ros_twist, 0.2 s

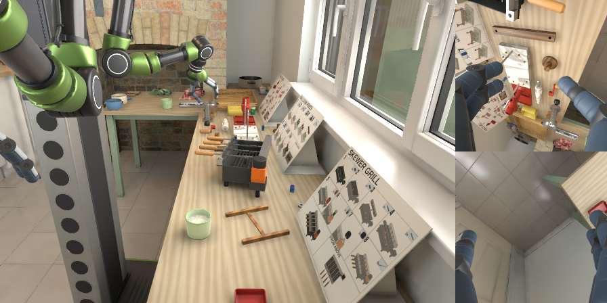R 140 -681 1178, 5 7 -100, 54 84 9, 126, tips 0 -75 146, 12 74 147, -12 74 147. L 281 426 1039, 33 35 -88, -94 6 -33, 64, tips 0 41 145, 12 -40 147, -12 -40 147. Base. Camera 467 -972 1371, -6 92 -39, 100 7 1

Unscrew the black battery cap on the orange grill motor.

right_twist: {linear: {x: 0.002, y: 0.000, z: 0.000}, angular: {x: 0.00, y: 0.00, z: 0.00}}
right_gripper: {position: 0.126}
right_thumb: {thumb_x: 0.000, thumb_y: 0.000, thumb_z: 0.000}
right_index: {index_x: 0.000, index_y: 0.000, index_z: 0.000}
right_middle: {middle_x: 0.000, middle_y: 0.000, middle_z: 0.000}
left_twist: {linear: {x: 0.002, y: 0.000, z: 0.000}, angular: {x: 0.00, y: 0.00, z: 0.00}}
left_gripper: {position: 0.065}
left_thumb: {thumb_x: 0.000, thumb_y: 0.000, thumb_z: 0.000}
left_index: {index_x: 0.000, index_y: 0.000, index_z: 0.000}
left_middle: {middle_x: 0.000, middle_y: 0.000, middle_z: 0.000}
cmd_vel: {linear: {x: 0.015, y: -0.066}, angular: {z: -0.01}}
